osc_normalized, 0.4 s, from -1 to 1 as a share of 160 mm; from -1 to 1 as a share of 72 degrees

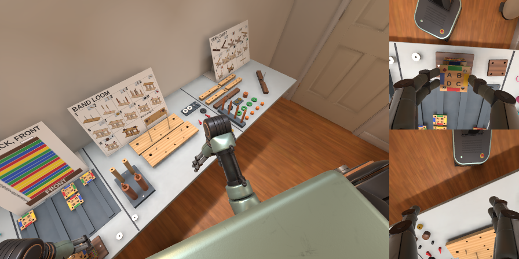R 393 -216 135, 0 0 -100, 0 100 0, 126, tips 0 -75 146, 12 74 147, -12 74 147. L 268 330 91, 0 -1 -100, -39 92 0, 50, tips 0 34 145, 12 -33 147, -12 -33 146. Base. Camera 120 -27 787, 56 -23 -80, -38 -92 0

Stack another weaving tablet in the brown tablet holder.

[0.000, 0.000, 0.000, 0.000, 0.000, 0.000, -1.00, 0.000, 0.000, 0.000, 0.000, 0.000, 0.000, 0.000, 0.000, 0.000, 0.002, -0.002, -0.079, 0.000, 0.000, 0.000, 0.43, 0.000, 0.000, 0.000, 0.000, 0.000, 0.000, 0.000, 0.000, 0.000, 0.000, 0.000, 0.000]
